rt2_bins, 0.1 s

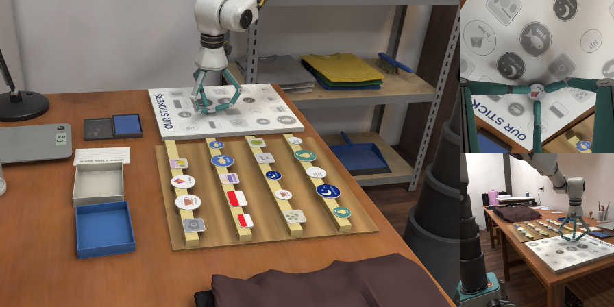R 499 -413 6, 0 0 -100, -24 97 0, 28, tips 0 -20 166, 19 11 168, -18 10 167. Base. Camera 820 834 636, -26 -83 -50, -96 27 6

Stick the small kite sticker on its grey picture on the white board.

0 129 128 126 128 128 128 235 128 128 128 128 128 128 128 128 128 128 128 128
